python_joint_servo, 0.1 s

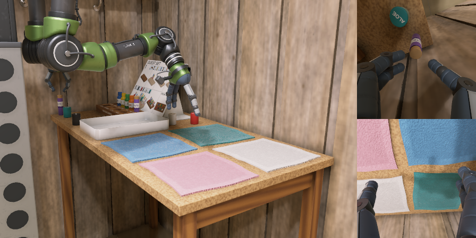R joints -2 -15 118 -40 -93 -90, 399 -280 948, 17 0 -98, 0 100 0, 126, tips 0 -75 146, 12 74 147, -12 74 147. L joints 53 -11 112 -41 -100 -86, 214 520 934, 4 9 -99, -89 46 1, 38, tips 0 28 145, 12 -27 147, -12 -27 146. Torso joints 763. Base. Camera -261 -1185 1167, 56 80 -22, 82 -58 1
right.servo_j([-0.039, -0.269, 2.051, -0.706, -1.622, -1.565])
right.gripper.move(0.126)
right.move_thumb(0.000, -0.075, 0.146)
right.move_index(0.012, 0.074, 0.147)
right.move_middle(-0.012, 0.074, 0.147)
left.servo_j([0.922, -0.192, 1.950, -0.723, -1.749, -1.495])
left.gripper.move(0.038)
left.move_thumb(0.000, 0.028, 0.145)
left.move_index(0.012, -0.027, 0.147)
left.move_middle(-0.012, -0.027, 0.146)
torso.move(0.763)
base.move(0.000, 0.000, 0.000)

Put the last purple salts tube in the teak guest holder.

left.servo_j([0.920, -0.194, 1.940, -0.721, -1.742, -1.487])
